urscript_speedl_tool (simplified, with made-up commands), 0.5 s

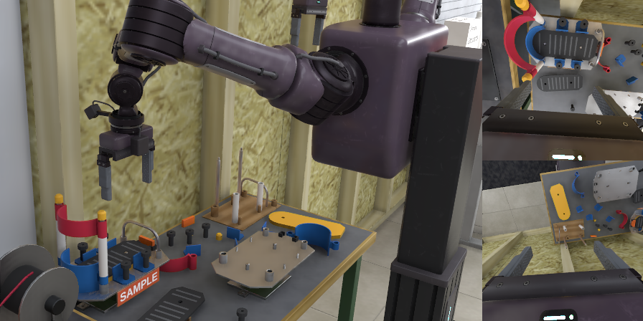R 191 238 1638, -4 100 -7, -59 -7 -80, 110. L -210 480 1138, 0 100 0, 54 0 84, 110. Base. Camera 760, 2 34 94, 100 -5 0

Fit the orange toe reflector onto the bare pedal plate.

right: speedl(in_tool([0.044, -0.061, 0.062, -0.42, 0.05, 0.28]), a=5)
right: rq_move(0)
left: speedl(in_tool([0.000, 0.000, 0.000, 0.00, 0.00, 0.00]), a=5)
left: rq_move(0)
set_base([0.000, 0.000, 0.000])
